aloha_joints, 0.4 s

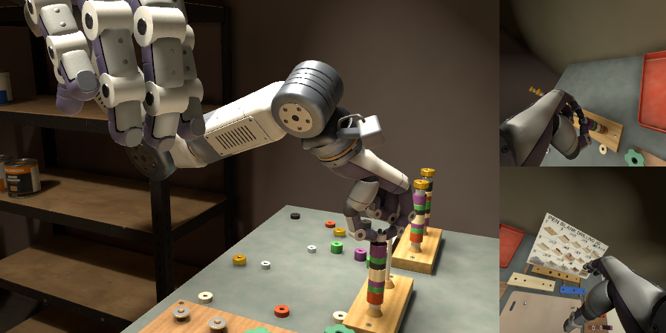R joints 79 6 -67 80 -140 94 -118, 633 53 355, 0 0 -100, 100 0 0, 96, tips 15 -12 123, 21 106 124, 4 106 125, -13 107 122, -28 104 102. L joints 22 24 0 90 -10 -94 61, 564 459 128, 2 -1 -100, -36 -93 0, 4, tips 18 -33 106, 18 -60 108, 6 -45 62, -10 -43 56, -22 -41 51. Torso joints 855. Camera 870 -72 387, -70 67 -25, 69 72 0
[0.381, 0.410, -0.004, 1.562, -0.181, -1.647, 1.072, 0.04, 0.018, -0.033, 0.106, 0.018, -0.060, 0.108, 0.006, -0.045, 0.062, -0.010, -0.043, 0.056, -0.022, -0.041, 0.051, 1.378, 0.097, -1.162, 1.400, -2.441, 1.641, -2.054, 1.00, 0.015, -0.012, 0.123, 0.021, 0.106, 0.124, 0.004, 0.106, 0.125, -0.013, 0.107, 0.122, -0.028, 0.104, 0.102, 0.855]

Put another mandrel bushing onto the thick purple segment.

[0.374, 0.409, -0.002, 1.565, -0.182, -1.638, 1.077, 0.00, 0.018, -0.035, 0.105, 0.019, -0.055, 0.105, 0.006, -0.045, 0.062, -0.010, -0.044, 0.056, -0.021, -0.041, 0.052, 1.378, 0.097, -1.162, 1.400, -2.441, 1.641, -2.054, 1.00, 0.015, -0.012, 0.123, 0.021, 0.106, 0.124, 0.004, 0.106, 0.125, -0.013, 0.107, 0.122, -0.028, 0.104, 0.102, 0.855]
